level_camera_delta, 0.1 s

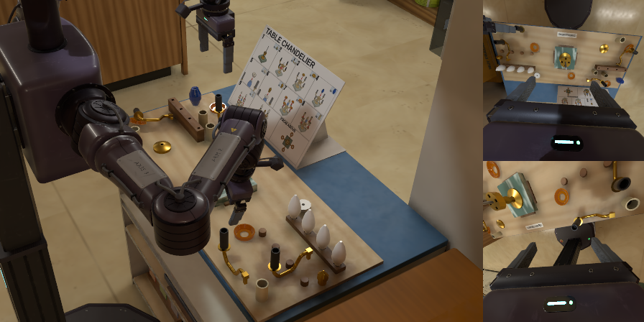R -25 996 1104, -20 93 30, 29 35 -89, 110. L -55 771 1371, 0 100 0, -50 0 86, 110. Base. Camera 2022, 1 62 78, 100 -1 0

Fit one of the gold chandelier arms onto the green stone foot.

R490512513494493496500 L500500500 B500500500
